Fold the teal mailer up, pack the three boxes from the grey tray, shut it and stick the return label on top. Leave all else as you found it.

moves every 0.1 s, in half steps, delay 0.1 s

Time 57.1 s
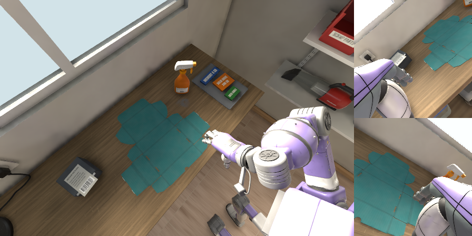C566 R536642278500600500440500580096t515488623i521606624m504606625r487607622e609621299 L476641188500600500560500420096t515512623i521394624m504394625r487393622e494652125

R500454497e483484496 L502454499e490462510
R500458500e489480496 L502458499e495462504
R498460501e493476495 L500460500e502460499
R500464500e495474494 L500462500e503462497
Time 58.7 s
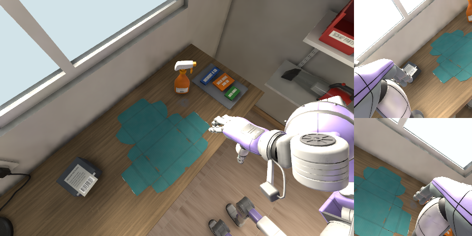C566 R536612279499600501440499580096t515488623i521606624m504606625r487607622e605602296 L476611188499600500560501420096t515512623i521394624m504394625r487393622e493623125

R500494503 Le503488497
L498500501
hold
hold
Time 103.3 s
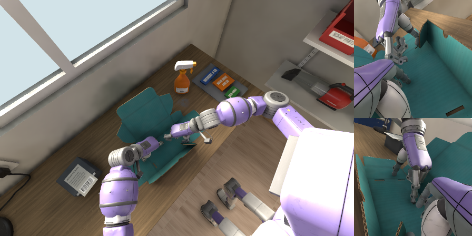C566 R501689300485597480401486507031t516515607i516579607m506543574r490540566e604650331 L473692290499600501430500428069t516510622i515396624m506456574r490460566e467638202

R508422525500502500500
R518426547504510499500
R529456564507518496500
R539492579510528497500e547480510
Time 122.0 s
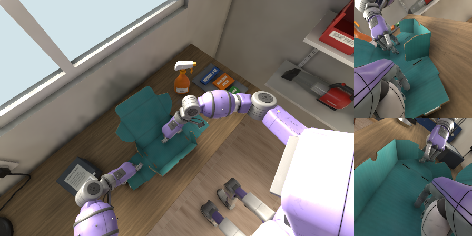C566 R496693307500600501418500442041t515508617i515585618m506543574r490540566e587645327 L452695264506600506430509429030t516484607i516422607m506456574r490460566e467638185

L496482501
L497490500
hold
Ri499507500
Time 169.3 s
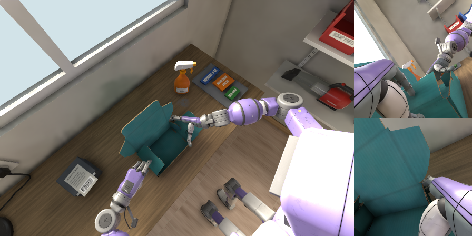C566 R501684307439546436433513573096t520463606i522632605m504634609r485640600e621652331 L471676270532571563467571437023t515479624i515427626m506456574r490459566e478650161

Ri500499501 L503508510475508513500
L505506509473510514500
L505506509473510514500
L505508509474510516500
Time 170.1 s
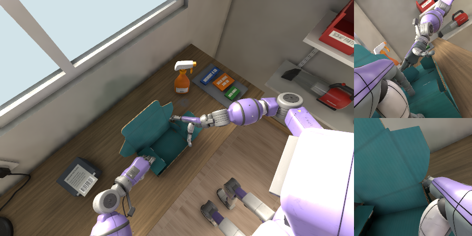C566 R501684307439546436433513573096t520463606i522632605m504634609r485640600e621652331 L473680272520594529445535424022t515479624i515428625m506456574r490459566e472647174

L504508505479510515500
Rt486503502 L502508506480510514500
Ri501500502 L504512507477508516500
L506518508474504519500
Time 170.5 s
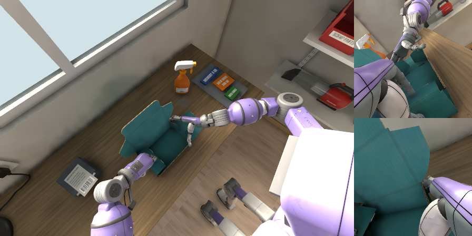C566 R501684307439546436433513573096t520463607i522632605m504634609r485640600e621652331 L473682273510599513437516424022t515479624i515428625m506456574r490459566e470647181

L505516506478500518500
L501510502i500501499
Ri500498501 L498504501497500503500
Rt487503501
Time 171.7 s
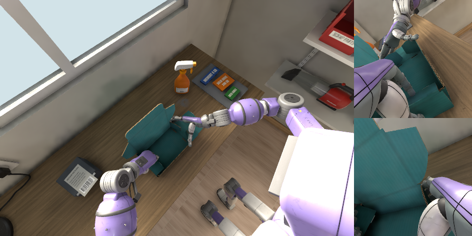C566 R502684307439546436433512573096t525466609i521628607m505626612r487624611e622652331 L473684273502600503436504423022t515479624i515428626m506456574r490459566e469646184

Rt491514508i500493505m499493503
Rt493524512i500488507m499489504
Rt493525512i500488506
Rt492523510i500490505m500490503r501499501 L500502500t500499500
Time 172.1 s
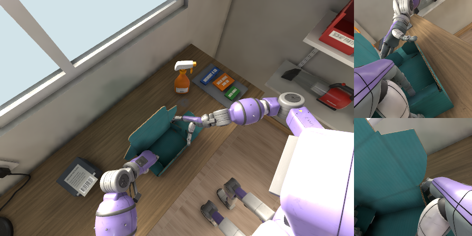C566 R503684308439546436433512573096t526474614i521621612m504622614r487622612e622652331 L474684273502600503436504423023t515480624i515428626m506456574r490459566e469646184

Rm500491503r501499501
Rr500498501
R500514500t490514505m500493503r500498501 Li500501499
Rt489506503i500499501m500496502 L499502498502500499500t501490499i501511498m500500499r500500499
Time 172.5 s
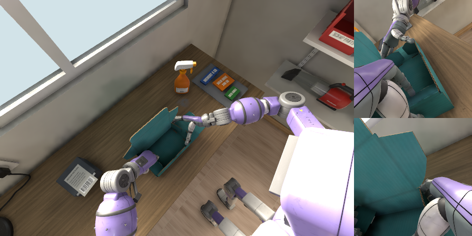C566 R503684308439546435433513573096t528483619i521617614m504619616r488620613e622651331 L474684273502600503436504423023t515480624i515428626m506456574r490459566e469646184

Rt488501500i500502499m500498501r500499501 L499502493506500495500t502478495i503523494m500500497r500500497
Rt487497499i500504498m499499501 L498502491509500492500t504467489i505532488
Rt487495498i500505497m499500500 L496502493511500491500i503523490m500500497r500500497
R500512500504502502500t487495498i500505498m499501500 L496502495511500491500t505470488i504519492m500500497r500500497
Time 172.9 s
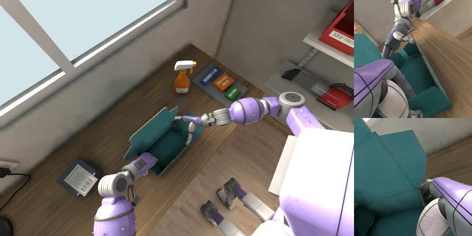C566 R502684308439546436433512573096t528478616i521621613m504619617r488619614e622652331 L473684271507599509436511424007t514471623i516442622m507456571r490459563e470647181

Rt487495498 L495502494509498492500t505471489m500500497r500500497
Rt487494497i500500502m500504498r500504497 L494502492508498494500t504472489i501520491m500500497r500500497
Rt486496498 L494502492508500494500i493521490m500500497r500500497
R503508503t485496497 L492504494509502492500e502498490
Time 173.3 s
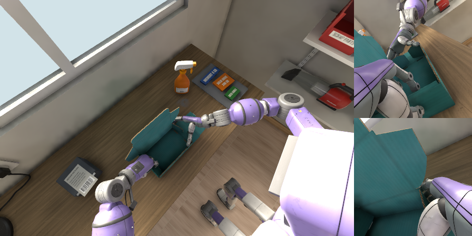C566 R502684308438546436433512574096t527473614i521623613m504622615r488622612e622653330 L473684271512598515438519424003t516466622i522440624m507455567r490459559e471647178

Rt483496497 L492504494511502491500t503477491i498525488m500500497r500499498
Rt482495496 L491502495509500492500t509479491m500500497r500499498
Rt481495496 L490502498502498499500
Rt480496496 L494502499492498506500r500499499
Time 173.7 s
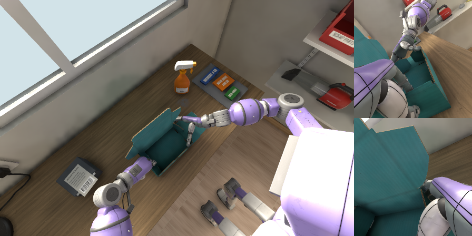C566 R502684308438546437434513574096t525472614i521623614m504623615r488623611e622653330 L473684270517596520438527426002t513464621i518439625m507455563r490458557e471647176

Rt479496496 L496504501485498513500
Rt477496495 L496504501486498511500
Rt476496495 L496504501494500508500
Lt508481492m500499500r500499499
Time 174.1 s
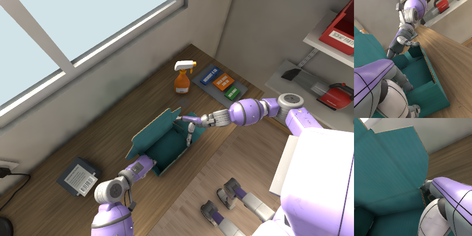C566 R502684308438546437434513574096t523471613i521623614m504623615r488623611e622653330 L472684270511599513437517424000t514463621i518440624m507455563r490458556e471646178

Rt479495495
hold
R504508505502496499500t480494494 L494504499498498501500
R499498508494496489500t482493493
R498494510490496488500t478493492
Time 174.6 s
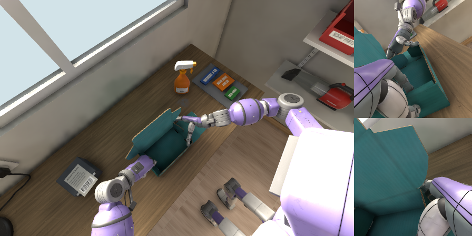C566 R502684308438546436434515574096t521471613i521623614m504623615r488623611e622652331 L473684270511599513437517424001t514463621i518440624m507455563r490457555e471646178

R498494504t488493493 Lt509480492
Rt493495494 L500502500494500505500
Rt497495495 L503508503485500513500
Rt499495495 L504514505477500519500
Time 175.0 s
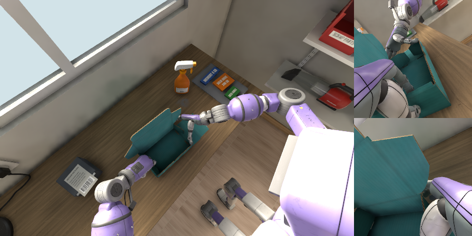C566 R502683309442546433435522572096t504465608i521623614m504623615r488623611e620647333 L472685270509599511437514424002t514464622i518441624m507455563r490457555e470646179

Rt503495496 L504520505473500520500t510478491i502523489
Rt505495495 L503526503476500518500
Rt504496495 L501530502481498515500t510477490i502520491
Rt504499500 L501530502488498510500t503478491i502519491
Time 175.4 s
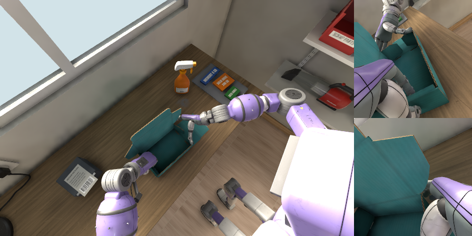C566 R502683309442546433434522572096t508464606i521623614m504623615r488623611e620647333 L472686271496600495436493423000t515465622i518445622m507455563r490457555e469645185

Rt505504506 L500526500
Rt505506507
R497502503
Rt501503502
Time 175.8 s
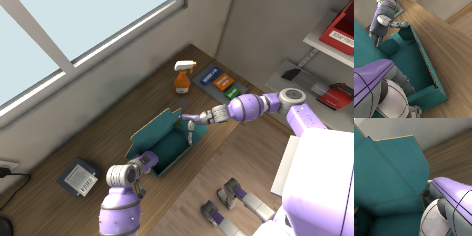C566 R502683309442546433434521572096t515468612i521623614m504623615r488623611e620647333 L472687271491599490438487423000t515466622i519448621m507454561r490457555e469645187

Rt500502502 L499524498500502497500t502483493i500510495
Rt500502501 L497526497506502492500t502487496i499506498
L496528495511500488500t502490497i499503500
L495530494513500487500t501491498i499500501
L495530494511500488500t501492498i499499501
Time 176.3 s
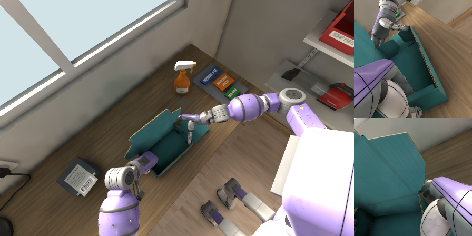C566 R502683309442546433434521572096t515471613i521623614m504623615r488623611e620647333 L472687271495600496437493423002t515468623i518449621m507454560r490457555e469646185

L498532494504500492500t501493498i499498500
Li500498500
Lt501494498i500498500
Lt501494499
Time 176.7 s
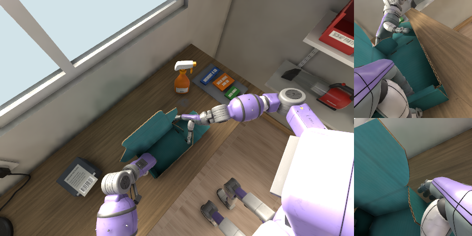C566 R502683309442546433434521572096t515471613i521623614m504623615r488623611e620647333 L472688271499600501437500423004t515469623i517446622m507455558r490457555e470646183

Li500499501
Lt501492499i500502501
Rr500501499 Li500502500
Lt501491498i500503499
hold
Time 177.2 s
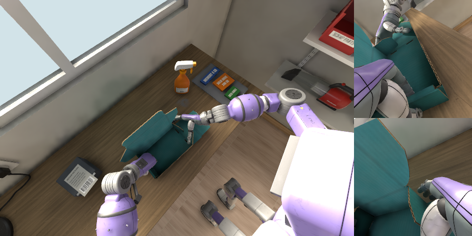C566 R502683309442546433434521572096t515471613i521623614m504623615r488624610e620647333 L472688271498600501437500423004t515469624i517447623m507455558r490457555e470646183

L503524497496500501500
Rr499500500 L504524499491500505500i500501500
L507524502489500506500
Rr500499501 L507522502489500506500
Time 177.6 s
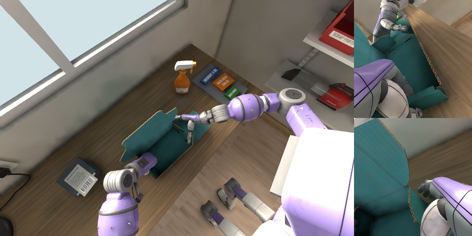C566 R502683309442546433434521572096t515471613i521623614m504623615r487624610e620647333 L472689271495600497437494423004t514469624i517447623m507455558r490457555e469646184

L507520502489500506500
R500500500499502498500 L504514502492500506500
R504496492495508497500 L504510502
R506494485491514495500
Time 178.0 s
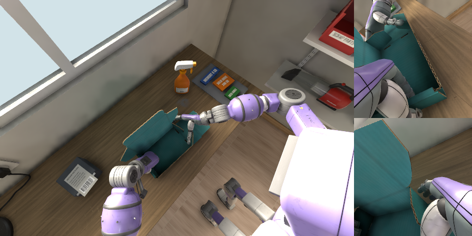C566 R502683309441546434435522573096t515471613i521623614m504623615r488623611e620647332 L472690271488599491438486423004t514469624i517447623m507455563r490457554e469646186

R504496489493512495500 L503510500499500498500
R502498496
hold
hold
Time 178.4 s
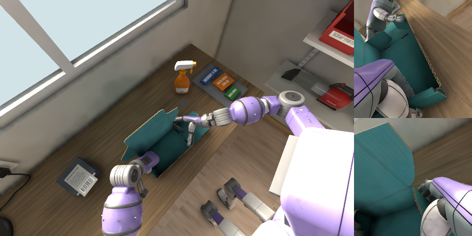C566 R503682307438546436441527576096t515471613i521623614m504623615r488623611e621650331 L472690271488599490437485423004t514470624i517447623m507455563r490457554e469646187

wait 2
R500500500r500500499
R502500499
hold
R500500500
Rr499500501
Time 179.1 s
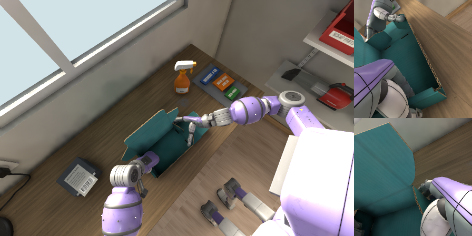C566 R503681306438545436441527576096t515471613i521623614m504623615r488623610e621650331 L472690271488599491437485423004t514470624i517447623m507455563r490457554e469646187

hold
L502506499497504497500t501494499e497494503
L500498497495512497500t500499500i500501500r500500501
L499490496493514498500t500501500i500499500r500500501
R500500500 L497486497497508497500t500502500i500499500r500500499
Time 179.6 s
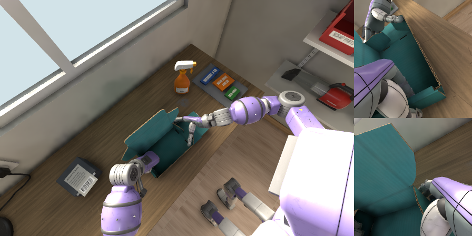C566 R503681306438545436441527576096t515471613i521623614m504623615r487624611e621650331 L472690271488599489434484426004t514470624i517446623m507455563r490456554e468645188

L499484498503502495500r500500499
Rr501500500 L497484497510500490500
L497486497513500487500
L496486498514500489500
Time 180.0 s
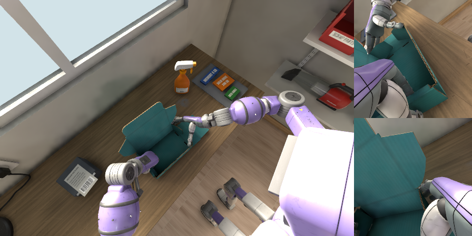C566 R503681306438545436441527576096t515471613i521623614m504623615r487623611e621650331 L472687270491599491431487429010t514474624i517444623m507454563r490456554e468644188

L497488497512500490500t501495499i500501499
L499490498509500492500t501493498
Lt501491498m500501499
L500500500502500496500t501490498
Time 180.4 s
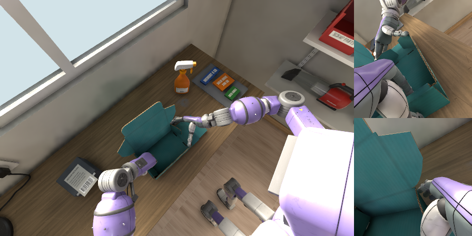C566 R503681306438545436441527576096t515471613i521623614m504623615r488623611e621650331 L472684270499600499430499428014t513478625i516444623m507454564r490456554e469644184

Lt502492499i498493502m500503504r500502505
Lt502490498i499497501m500503510r500503512
Rt499500500 Lt502487498i500503499m500502506r500502508
Li501510497m500500499r500499500
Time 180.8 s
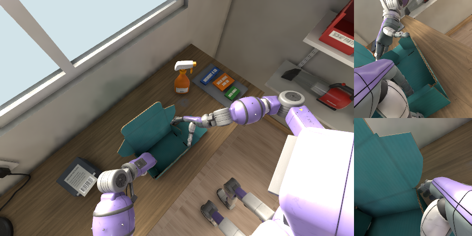C566 R503681306438545436441527576096t515471613i521623614m504623615r488623611e621650331 L472684270500600500430500428014t514476624i516439625m507456568r490459560e469645184

Lr500500497
Lt500492498i501505498r500500497
R499500498t499495497i500503497m500503497r500503497 Lt500493498i500499500m500500497r500499497
R496500495497496500500t500490492i500507493m500507493r500507493 L500504500t500495499i500497501m500500497r500499498
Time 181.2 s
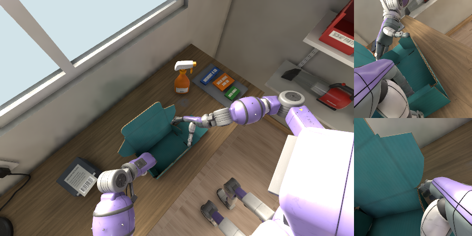C566 R503681306438545436441527576096t515471613i521623614m504623615r488623611e621650331 L472684270500600500430500428009t515474624i517445623m507456569r490459560e469645184

R494500492497492500500m500507494e488484505 L500510500t500496499
R493500495t500497496 L500516500t500495499i500501500m500501499r500500501
L500516500i500501500
R500500500t500501500r500501500 L500512500t500496500m500501501
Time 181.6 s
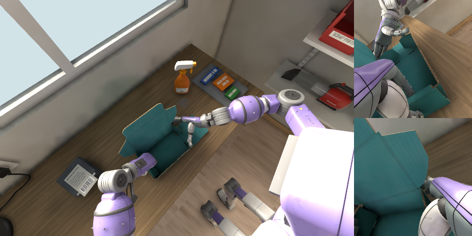C566 R502681305441545433438528573096t515463606i521629607m504630608r488630604e620648332 L472686270500600500430500428011t514474624i516442624m507455566r490458558e469645184

L500508500i499499501m500501502r500501501
Lt500497500i499498501m500501503r500501502
Li499497500m500501504r500501502
Lt501497499i500498500m499501505r500500502
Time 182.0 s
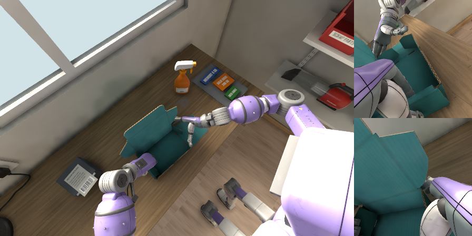C566 R502681305441545433438528573096t515464606i521630607m504631608r488631604e620648332 L472687270500600500430500428012t514475625i516440625m507456566r490459560e469645184

Lt501497499i500498500r500500502
Lm500500503r500500502
R503502495503502500500 Lt500496500i500502500
R505504488504502502500 Lt501493499i501508498m500501500r499500500
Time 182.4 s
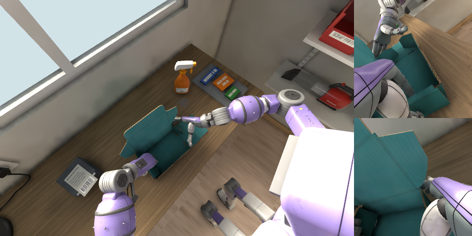C566 R502681305441545433438528574096t515464606i521630607m504631608r488631604e620649332 L472687270500600500430500428014t514475624i516438625m506456570r490459562e469645184

R506506482505504503500 Lt501490498i502511497m500500497r500499498
R509508480505504506500 Lt501492498i501505498
R507506486505504506500 Lt500495499i499500500m500500497r500499497
R503502495 L500504500500500500500t500497500i499497501
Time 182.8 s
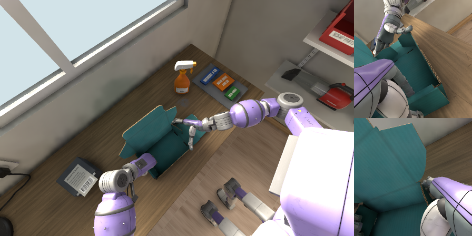C566 R503682302438546436439523576096t515464606i521630606m504631608r488631604e621653330 L472687270500600500430500428009t514474624i517444623m506456569r490458560e469646184

R500500497 L500504500m500501499r500501500
Ri500499501 Li500498500m500501500r500501502
Lt501497499i500497500m500501501
Lm500501502r500501503
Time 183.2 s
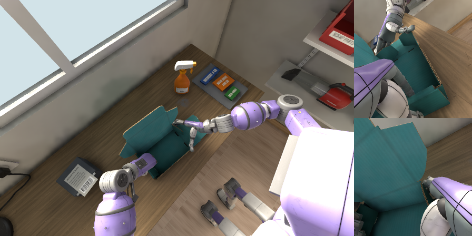C566 R504683301437546438440522577096t515464606i521631606m504631608r488631604e622655329 L472687270499600500430500428012t514475625i516441624m506456568r490458559e469646184

Lm500501503
Lt501493499i500502500
R502502499501500502500i500498502 Lt501489498i500507499m500500499r500500501
R504506499507500505500 L502500499t502484496i501511497m500500497r500499498
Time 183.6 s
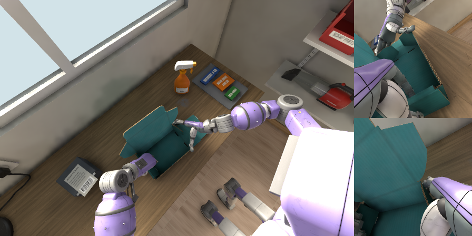C566 R504683301437546438440522577096t515464606i521631606m504631608r488631604e622655329 L472687270499600501431500428013t514475624i516439624m507456570r490459561e469645184

R506508498511500507500 L502496499t502487497i501507498
R505510496509500508500t499500500 L500492500t501490498i500501500m500500497r500499497
R503508497508500506500t498500500 L498490501t501492499i499497501m500500497r500499498
R502508499 Lt501494499i499496501r500500499
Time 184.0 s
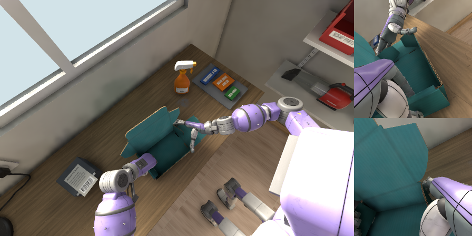C566 R505684301434546440439515578096t519463606i521630607m504631608r488631604e624658328 L472686270499600500430499428011t514475624i516444624m507455568r490458558e469645184

Rt495501500i500498501 Lt502495499i500496501m500501499r500501501
R499506498501500502500t493501500 Lt502495499m500502500r500501503
Rt492501500 Lt501496499i499498500m500502502r500501503
Lm500501502r500501503
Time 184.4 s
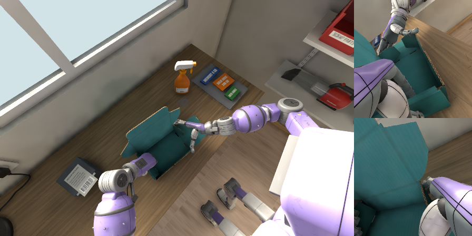C566 R505684301434546441439514578096t519463605i521629607m504631608r488631604e625658328 L472686270499600500430500428014t514476625i516439625m507455567r490458559e469645184

R500508500t492502501 L500500500t501496499m500501503r500501503
Rt491502501
Rt494504504i500499501m500497503r500497503 Lt501494499i501503499
R501506502t496505506m500495505r500495505 Lt501490498i501506498m500500499r500499499
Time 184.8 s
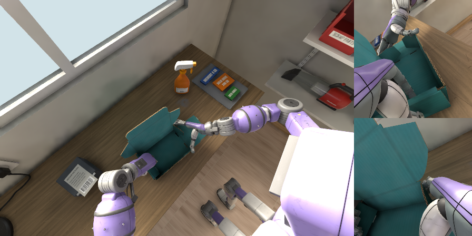C566 R505684301434546441439514578096t518463606i521630607m504631608r488631604e624658328 L472686270500600500430500428014t515476625i515438625m507457571r490460563e469645184

R503506500501502502500i500499500m500495504r500494505 Lt501489498i501508498m500500497r500500497
R503504500t496505505m500500499r500495504 Lt501488497r500500497
R504504502500502500500t495506504m500500499 Lt501487497m500500497r500499497
Ri500498501m500496501r500498501 Lt501489498i501503499m500500497r500499497
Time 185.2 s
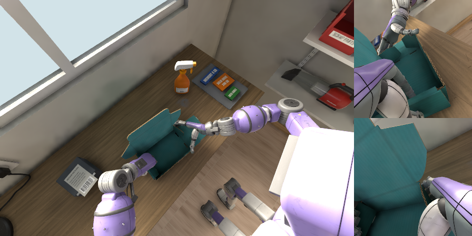C566 R505684301434546441440514579096t520465609i521629607m504629611r488625610e625658327 L472686270500600500430500428011t514475624i516442624m507456569r490459560e469645184

R501504502t496513507i499493505m500493504r500497502 Lt501492499i500501500
Rt497522511i499488507m500490505r500495502 Lt501493499i500499500m500500497r500499499
Rt497525512i499488507m500489504 Lt500495499i499498501m500500499r500500501
Rt495523510i500490505m500490503r500496502 Li499497501m500501501r500500502
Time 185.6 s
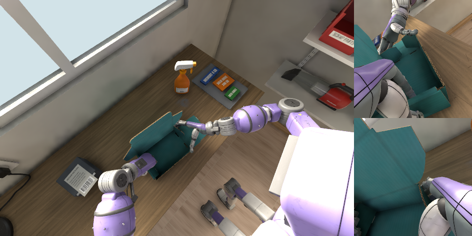C566 R506684301434546441440515579096t522471613i521624610m504626612r488622611e625658327 L472686270500600500430500428012t514475625i516441624m507455566r490458557e469645184

Rt494519508i500491504m500492503r500498501 Lt501496499m500501503r500501503
Rt494516506i500493503m500493503 Lt501496499i500499500m500501504r500501503
Rt493514505r500499501 Lr500501503
Rt493513504i500495502m500495502 Lt501496500m500500502r500500503
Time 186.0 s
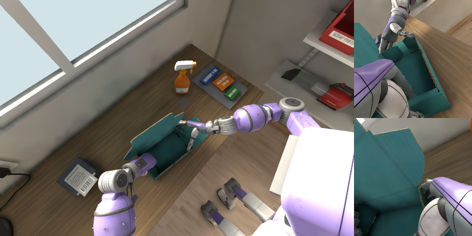C566 R506683302434546441440515579096t524483619i521618614m504621614r487620613e626657328 L472686270500600500430500428014t514476625i515438625m507456568r490459560e469645184

Rt490484492i500506499m500503500r500504498 L500500500t501492499i501504499m499500502r500500502
L496498501498496501500t501482495i502515495m499500500r500499500
L493498501495494504500t502471490i504525489m500500498r500500497
L494498499t504466487i505525487m500500497
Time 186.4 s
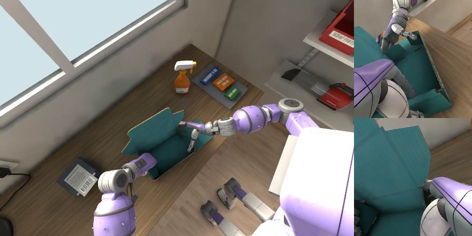C566 R506684301434546441440514579096t515474615i521622614m504622615r487623611e625659327 L471686270499600499432499427008t514473624i517445623m506456571r490459562e469645184

Rt500497499 Li502515492m500500497r500500497
Rt500499500 Lt503469487i501515493m500500497r500499497
R500500500 L500500500500500500500i503514493m500500497
R500498500499500498500 L499500498497498503500t505470487m500500497r500499498
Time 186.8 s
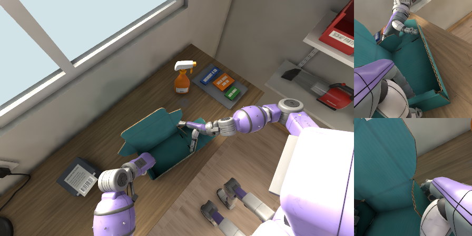C566 R506684301433546442440514579096t515471613i521622613m504622614r488623611e625659327 L471685270498600498432497427002t514468623i517450621m506454568r490458558e469645185

Rt500499499 L499498498494498505500i503515492r500499498
R500498500499502498500t500500499 L496498498491500508500
L497500500491500508500
Rt500501500 L499500498494500508500
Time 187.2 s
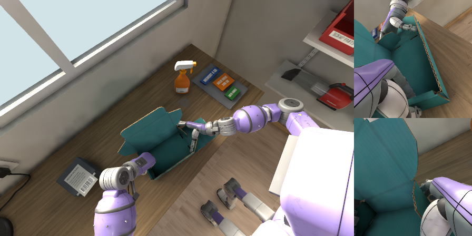C566 R506684301434547442441515579096t515470613i521622613m504622614r488623611e625658327 L470685269494600493433491427001t514467623i517450622m506453566r490457556e468644186

L500500500492500506500
L500500500494500505500
L501500502
L501502502
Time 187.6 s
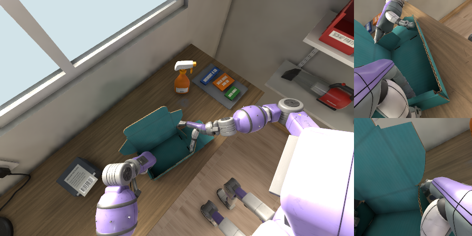C566 R506684301433547442441515579096t515471613i521622613m504622614r488623611e625658327 L470685269488599488433483427001t514467623i517450622m506453566r490457556e468644188

L500502500
L500502500
Lt506471487m500501498
hold
